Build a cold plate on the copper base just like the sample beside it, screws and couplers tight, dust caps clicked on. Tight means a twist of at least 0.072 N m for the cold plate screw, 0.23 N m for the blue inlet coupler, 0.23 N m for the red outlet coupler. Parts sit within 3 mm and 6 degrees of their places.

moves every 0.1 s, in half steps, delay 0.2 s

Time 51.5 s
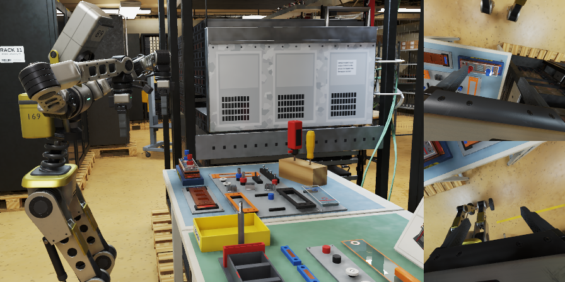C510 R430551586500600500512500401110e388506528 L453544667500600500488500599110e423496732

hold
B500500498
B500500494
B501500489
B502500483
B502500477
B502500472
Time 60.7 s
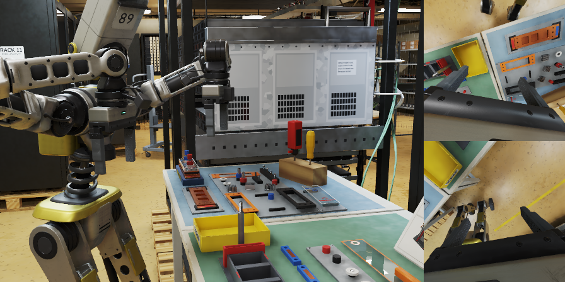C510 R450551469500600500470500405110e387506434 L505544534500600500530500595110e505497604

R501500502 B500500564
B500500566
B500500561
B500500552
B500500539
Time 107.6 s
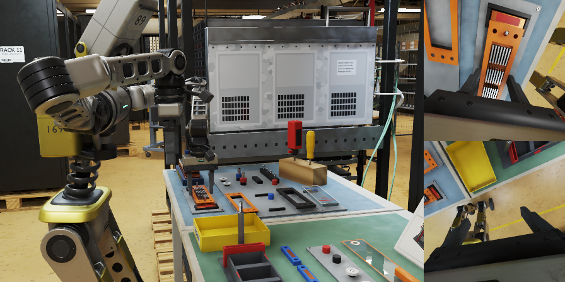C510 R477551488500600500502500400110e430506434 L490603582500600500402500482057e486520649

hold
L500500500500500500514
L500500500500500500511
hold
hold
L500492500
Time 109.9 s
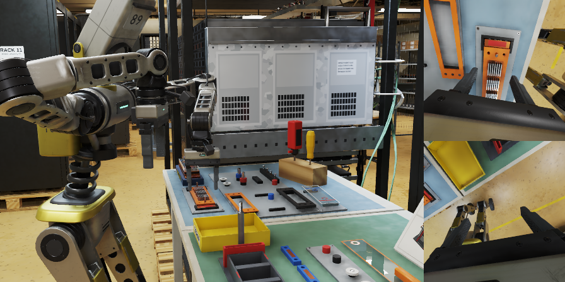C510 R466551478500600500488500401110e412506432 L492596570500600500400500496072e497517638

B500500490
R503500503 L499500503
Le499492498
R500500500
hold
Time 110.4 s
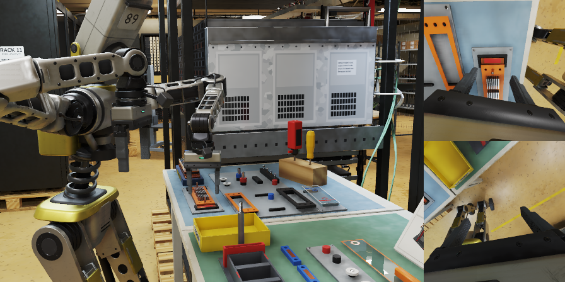C510 R458551473500600500479500402110e400506432 L493596562500600500400500505072e504517630

hold
hold
L513498501500498500500
L532498504
L560496507500496500500
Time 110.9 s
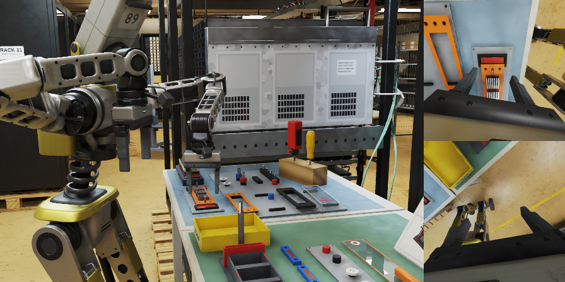C510 R459551474500600500479500402110e400506432 L493596562500600500400500505072e503516629

L586494508500492500500
L611492511500488500500
L627492513500488500500
L633494515500488500500
L633494515502488499500e509510470
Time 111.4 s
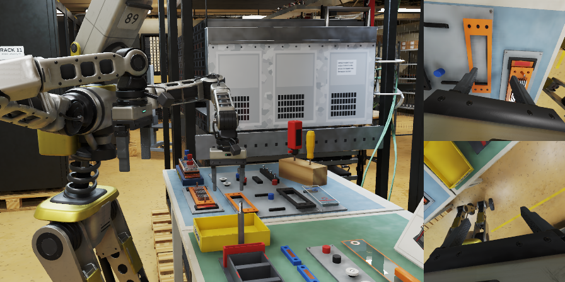C510 R459551474500600500479500402110e400506432 L519594565499600500400499497072e503518632

L634494512501488497500e510508457
L631498511501488497500
L616500511499490498500
L598500510499492498500
L569500507501494497500
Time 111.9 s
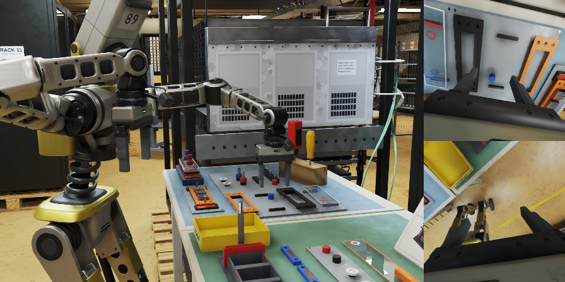C510 R459551473500600500479500402110e400506432 L552593568499600500401499486072e505521623

L542500501501496497500
L520500500
L506502499
hold
hold
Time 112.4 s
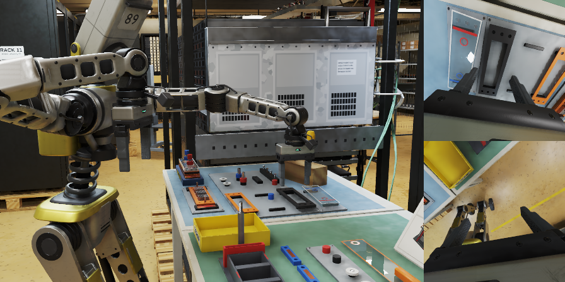C510 R459551473500600500479500402110e400506432 L565593570500600500402500482072e506526609

hold
hold
L502512499500498500500
L502524499
L502534499
L503536501
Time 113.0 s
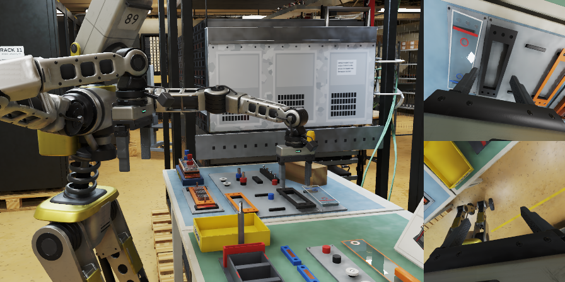C510 R458551474500600500479500402110e400506432 L566595569500600500402500481072e506527609

L500532500
L500526500
L500516500
L500508500
L500504500
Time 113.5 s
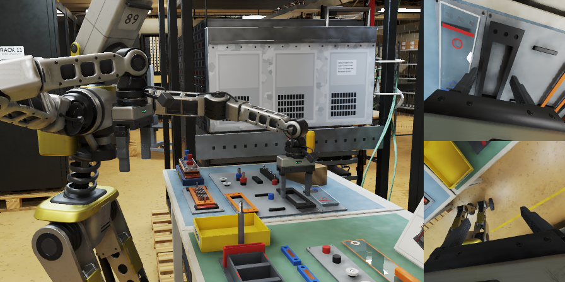C510 R459551474500600500479500402110e400506432 L566603569500600500402500481072e506532607

L500502500500500500460
L500500500500500500460
L500500500500500500460
L500500500500500500490
L500500500500500500490
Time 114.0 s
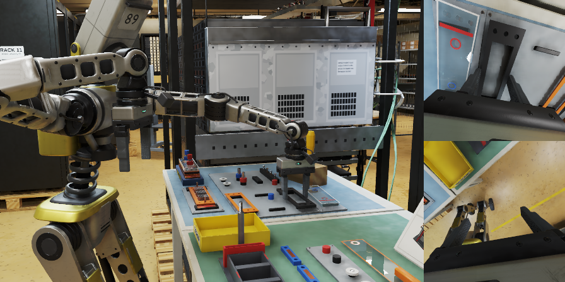C510 R459551474500600500479500402110e400506432 L566604569500600500402500481057e506533606

L500500500500500500490
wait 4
L500484500
L498468501
L488458503
L472460506
L448476511
L425492517
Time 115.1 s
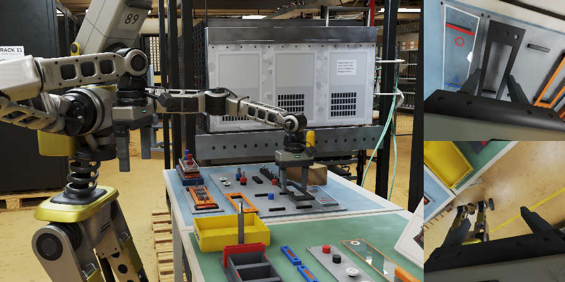C510 R459551473500600500479500402110e400506432 L564597570500600500402500481057e506529610

L403498522
L388500522e481468582
L380500524
L374500526
L375500528
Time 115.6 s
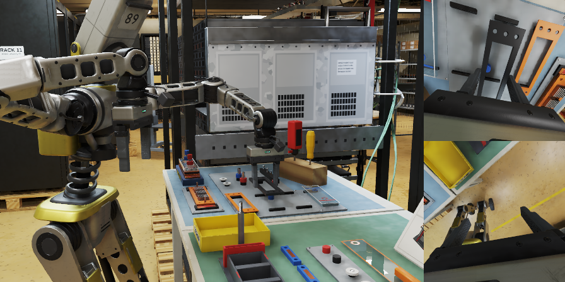C510 R459551474500600500479500402110e400506432 L539595575501600500402501482057e503520632

L377500527
L389500522
L408500518
L438500514e488494518
L466502508501498502500
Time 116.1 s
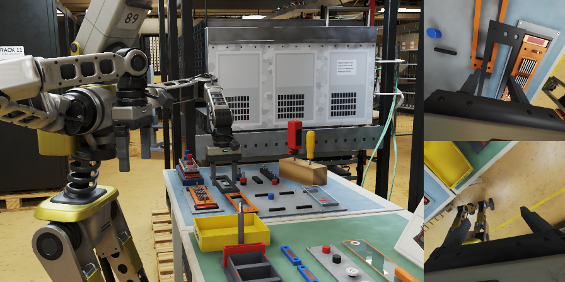C510 R458551474500600500479500402110e400506432 L507595582501600500402501481057e496517649

L487502501
L496500500
L500500500
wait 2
L488500498
L475500498500502500500
